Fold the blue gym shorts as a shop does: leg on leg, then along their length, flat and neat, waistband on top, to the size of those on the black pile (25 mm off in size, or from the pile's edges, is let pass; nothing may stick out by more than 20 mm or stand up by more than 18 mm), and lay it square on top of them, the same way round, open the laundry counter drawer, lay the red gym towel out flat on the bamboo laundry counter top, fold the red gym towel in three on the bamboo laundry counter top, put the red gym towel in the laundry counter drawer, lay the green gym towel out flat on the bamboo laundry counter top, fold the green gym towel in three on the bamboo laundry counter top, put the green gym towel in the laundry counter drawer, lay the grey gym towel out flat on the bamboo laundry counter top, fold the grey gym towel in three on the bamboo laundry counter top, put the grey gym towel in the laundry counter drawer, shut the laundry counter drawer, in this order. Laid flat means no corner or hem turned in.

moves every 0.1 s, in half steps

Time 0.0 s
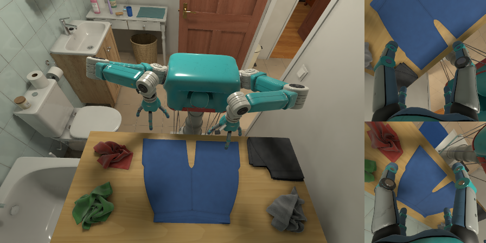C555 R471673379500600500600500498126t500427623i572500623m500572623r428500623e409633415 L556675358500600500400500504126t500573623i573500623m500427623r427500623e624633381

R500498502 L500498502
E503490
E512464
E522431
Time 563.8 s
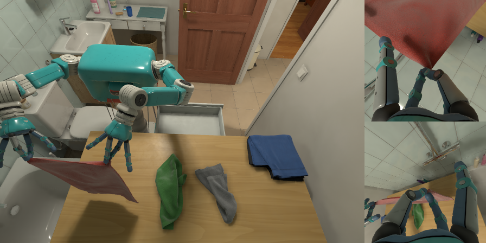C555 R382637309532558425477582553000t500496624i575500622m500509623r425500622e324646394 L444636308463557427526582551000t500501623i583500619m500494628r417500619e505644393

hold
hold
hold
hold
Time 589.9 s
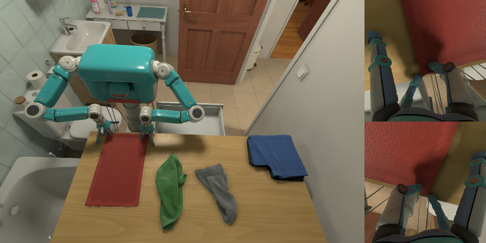C555 R389756403508600496414509551021t500483623i596500609m500517623r408500612e312698398 L451756401492600496414491450022t500518623i594500611m500483623r407500612e528709410

Rt500505500m500495500 L500500502t500494500m500504501
Rt500506500m500495500 Lt500494499m500504500
R500502502t500507499m500494500 Lt500494499m500505500
Rt500502499m500494500 Lt500498499m500506500
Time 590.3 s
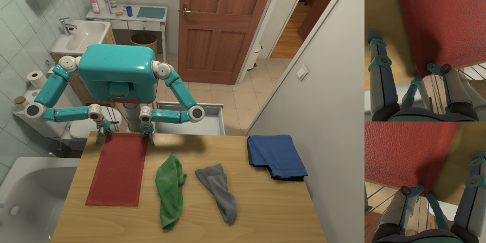C555 R389755403508600496414509550011t500488624i596500609m500512624r408500612e312698398 L451756401492600496414491450013t500513624i594500611m500487623r407500612e528709410

R498504502t500500499m500494500
Rm500494499 L502502502m500506499
Rm500493500 Lm500506500
Rm500493502 L502502502m500506500
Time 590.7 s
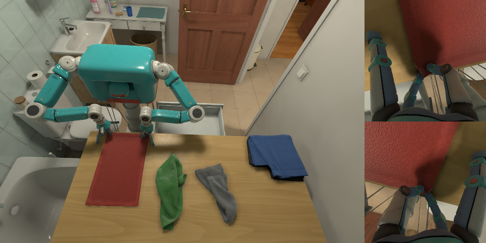C555 R389756403508600496414509550005t500488623i596500609m500506624r408500612e312698398 L451756401492600496414491450007t500513623i594500611m500493623r407500612e528709410

Rm500493501 Lm500506502
Rt500506497m500491496 Lm500507501
R500504500t500515492i498500502m500482485r498500499 Lt500495498i502500498m500509497
Rt500523486i496500504m500472474r501500501 Lt500485492i499500500m500518485r499500499
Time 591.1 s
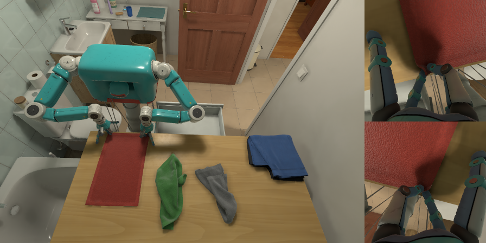C555 R389755403508600496414509550000t500488623i596500609m500501625r407500612e312698398 L451755401492600496414491450001t500514624i594500611m500499625r407500612e528709410

Rt500524485i495500504m500469471r504500503 Lt500478486i497500502m500527474r501500501
Rt500522486i495500504m500469472r506500504 Lt500476484i495500504m500529471r504500503
Ri495500504r506500504 Lt500478486i496500503m500530473r505500503
Rt500518487i495500504m500472474r506500504 Li497500502r505500503
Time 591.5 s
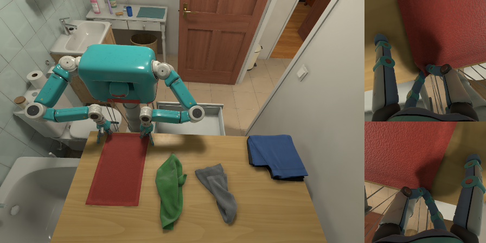C555 R389756403508600496414509551000t500493621i590500613m500499623r413500616e312698398 L451756401492600496414491450000t500511622i587500616m500499624r411500615e528709410

Ri494500504r506500504 Lr506500504
R500502502i494500504r506500503 Li499500500r506500503
Ri495500503r505500503 L502502502r506500503
Ri494500503r504500502 Lr506500503
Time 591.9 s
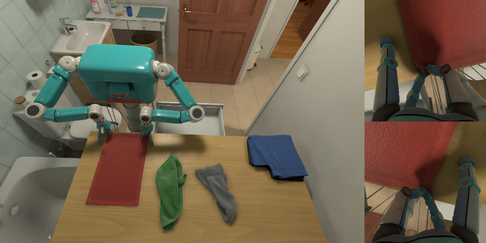C555 R389756403508600496414509551000t500493621i583500618m500500623r420500620e312698398 L451756401492600496414491450000t500511622i581500620m500498624r419500619e528709410

Rr504500502 Lr506500503
R500502500i496500502
Ri495500502
Rr502500501
Rm500471474r502500501 L502504502
hold
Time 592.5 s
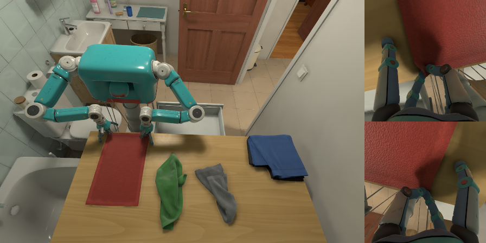C555 R389756403508600496414509550000t500493621i576500621m500500623r424500622e312698398 L451756401492600496414491450000t500511622i581500620m500498624r424500622e528709410

L502502502
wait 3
R498496500 L502496500
R498490500 L502490500
R500486498 L500484498
R500482498 L500482498
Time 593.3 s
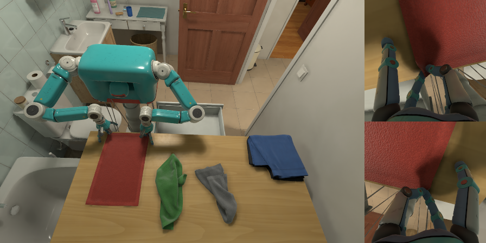C555 R389755402508600496414509551000t500493621i576500621m500500623r424500622e312697397 L451754400492600496414491450000t500510622i581500620m500498624r424500622e528708409

R500480498 L500482498
R500482500 L500482500
hold
hold
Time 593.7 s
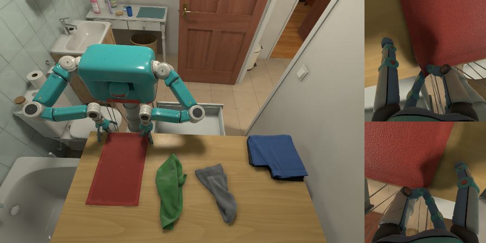C555 R389752402508600496414509551000t500493621i576500621m500500623r424500622e312695397 L451751400492600496414491450000t500510622i581500620m500498624r424500622e528706408

hold
hold
L500498500
hold
L500498500
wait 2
R500482500500508500500 L500484500500492500500
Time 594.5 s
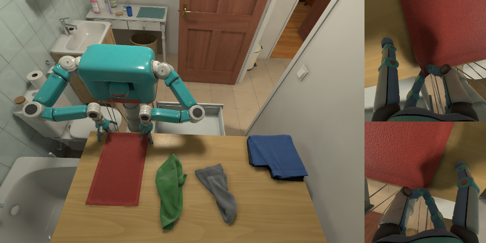C555 R389751402508600496415509551000t500493621i576500621m500500623r424500622e312695397 L451751400492600496415491449000t500510622i581500620m500498624r424500622e528706408

R500466498500516500500 L498468500500484500500
R498458498498520500500 L498458500500480500500
R498456498498522500500 L500454498498478500500
R498450496500526500500 L500450498500476498500
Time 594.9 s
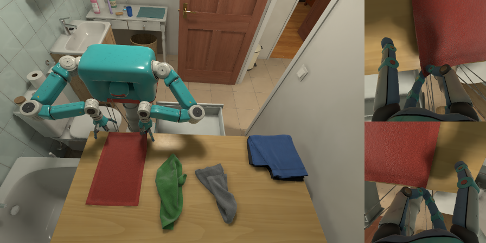C555 R388742401507600494424509564000t500493621i576500621m500500623r424500622e312691396 L451742399493600494424491436000t500510622i581500620m500498624r424500622e527704406

R500446498500528500500 L500448498500474498500e492464478
R500444498500528500500m500473473 L498446498500472500500e497446476
R500442498500528502500 L500442498500472500500e499436476
R500440498498530500500t500514490i497500502m500476478r502500501 L500440500500472500500e496436478
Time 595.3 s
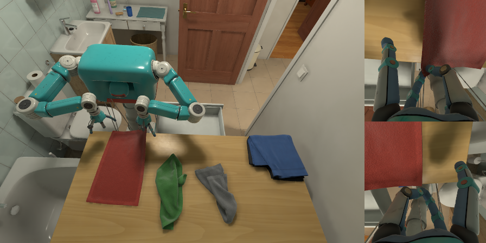C555 R388730400505600493439509579000t500493621i576500621m500500622r424500622e313685394 L451731398495600493439491422000t500510622i581500620m500498624r424500622e525693401

R500440500498530500500t500508494i494500502m500485487r505500502 L500440500498472500500e492442482
R500440500498530500500t500500499i494500502m500495495r506500502 L498438500498472500500e494436484
R500440500498530500500t500497500i499500500m500499498r501500500 L500438502498472502500e494438490
R500440502498530500500i507500497m500499499r494500497e506450496 L500440502496472502500e492450492
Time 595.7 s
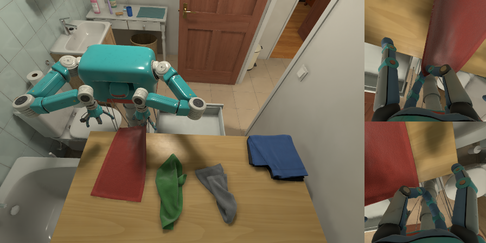C555 R388718400503599490459510591000t500491621i571500623m500502622r429500623e315677392 L451718398496599490457489410000t500510622i581500620m500498624r424500622e524679398

R500440502496530500500i511500495m500499499r489500495e506432500 L500442502496472500500e492456492
R502442502496528500500t500496502i524500486m500504502r476500485e506440502 L500444500498474500500e492446496
R502446502498526500500t500498502r480500487e506452502 L500446500498476500500e498438498
R500450500498524500500t500499502m500503502e504448504 L500448502498478500500e496446502
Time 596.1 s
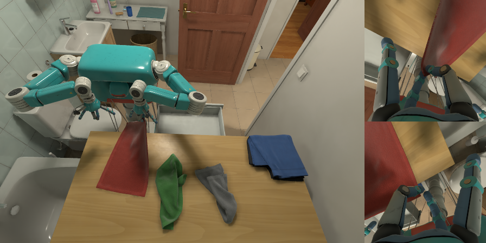C555 R388706400501599487479513597004t500488623i593500611m500504623r407500611e317664392 L451706398498599487475487404000t500510622i581500620m500498624r424500622e523668397

R500452500498522500500t500502501m500501501e500440508 L498452502498480500500e494462500
R500458502498520500500t500503500m500499500e502450508 L498456502498480500500e494464502
R502464502498518498500t500504500 L500464502498484500500e498460506
R500476502498512498500t500504500 L500478502498490500500
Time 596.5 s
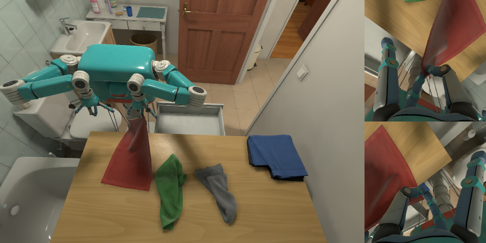C555 R388697400500599486494514599000t500491623i596500609m500504624r404500609e317654394 L451698398500599486488486402000t500510622i581500620m500498624r424500622e522658397

R500490502500504500500t500504500 L500490502
Rt500504500m500499500
Rt500504498m500493496
Rt500512492i498500502m500480487r503500503
